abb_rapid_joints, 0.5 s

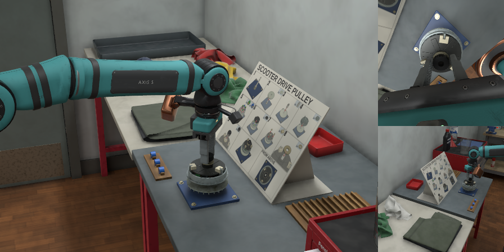R joints 6 9 91 0 80 -128, 750 -68 121, -1 0 -100, -84 -54 1, 40. Base. Camera -27 -1053 786, 53 74 -42, 81 -59 -1
MoveAbsJ [5.6,9.5,90.6,-0.2,80.1,-128.2], vmax, fine, tool0;
g_MoveTo 39.6;
Set_base [0.0,0.0,0.0];

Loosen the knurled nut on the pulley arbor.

MoveAbsJ [5.7,9.3,90.8,0.1,79.8,-58.4], vmax, fine, tool0;
